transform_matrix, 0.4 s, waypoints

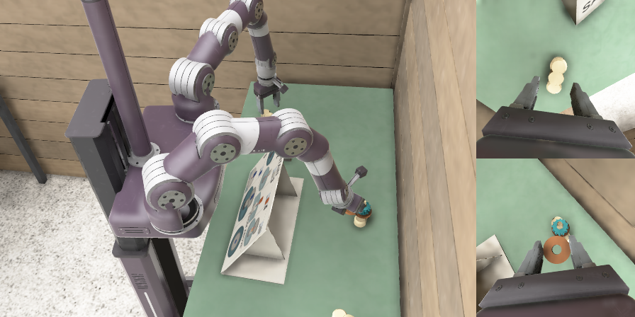R 514 52 123, 32 48 -82, 83 -56 -1, 51. L 245 569 72, 1 0 -100, -82 -58 -1, 62. Base. Camera 339 -879 1287, -11 69 -72, 99 8 -8
right matrix: 0.464 0.825 0.322 0.514 0.673 -0.565 0.478 0.052 0.576 -0.005 -0.817 0.123; gripper: 0.051
left matrix: 0.576 -0.817 0.009 0.245 -0.817 -0.576 0.004 0.569 0.002 -0.010 -1.000 0.072; gripper: 0.062
base: 0.000 0.000 0.000

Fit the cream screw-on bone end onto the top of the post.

right matrix: 0.464 0.825 0.321 0.534 0.672 -0.565 0.479 0.069 0.576 -0.006 -0.817 0.120; gripper: 0.041
left matrix: 0.569 -0.822 0.000 0.245 -0.822 -0.569 0.003 0.566 -0.003 -0.002 -1.000 0.056
